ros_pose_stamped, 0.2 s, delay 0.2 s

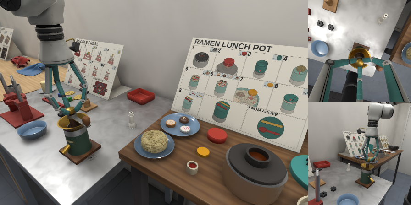R 316 44 167, 0 0 -100, -18 -98 0, 19, tips 0 -16 199, 14 8 199, -13 8 199. Camera 85 -437 441, 72 51 -47, 58 -81 0
pose: {position: {x: 0.3163, y: 0.0442, z: 0.1673}, orientation: {x: 0.996, y: -0.092, z: 0.000, w: 0.002}}
gripper: {position: 0.0190}
thumb: {thumb_x: 0.0000, thumb_y: -0.0162, thumb_z: 0.1987}
index: {index_x: 0.0138, index_y: 0.0080, index_z: 0.1993}
middle: {middle_x: -0.0132, middle_y: 0.0084, middle_z: 0.1989}

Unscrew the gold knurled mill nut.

pose: {position: {x: 0.3161, y: 0.0457, z: 0.1688}, orientation: {x: 0.996, y: -0.090, z: -0.001, w: 0.001}}
gripper: {position: 0.0227}
thumb: {thumb_x: 0.0000, thumb_y: -0.0184, thumb_z: 0.1989}
index: {index_x: 0.0153, index_y: 0.0083, index_z: 0.1994}
middle: {middle_x: -0.0148, middle_y: 0.0096, middle_z: 0.1992}
